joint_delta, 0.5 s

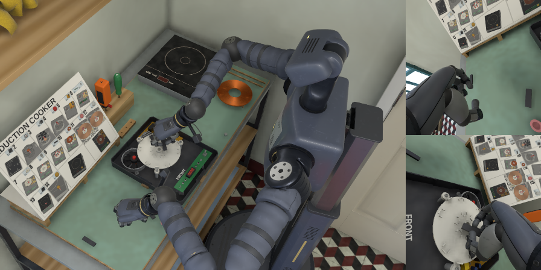R joints 66 32 -92 112 30 -68 55, 499 -38 907, 10 -13 -99, 84 54 1, 2, tips 18 34 107, 18 58 108, 7 44 67, -10 42 59, -22 41 53. L joints 58 73 -73 122 43 -63 62, 491 311 962, 0 0 -100, -100 -7 0, 14, tips 18 -26 107, 17 -67 108, 6 -44 74, -10 -40 66, -21 -39 59. Torso joints 756. Base. Camera 209 910 2253, 9 -61 -79, -96 -25 8

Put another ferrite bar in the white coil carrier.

R498441465471497548447498t500503499i500497499m500500500r500500500l501499499 L500500500500499500501501t500500500i500500500m500500500l500500500 B500500500
